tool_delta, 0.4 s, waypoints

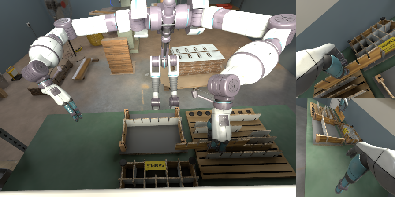R -456 584 512, -1 100 0, 75 0 -66, 119, tips 21 -14 152, 30 130 154, 6 130 155. L 236 582 299, 1 100 4, 0 -4 100, 1, tips 21 -47 153, 30 -69 155, 6 -69 155. Base. Camera 772, -4 71 70, 100 6 0

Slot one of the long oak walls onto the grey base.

R500500501t500500500i500500500m500500500 L644527501490499501499t501488496i500507498m501504498 B500500500
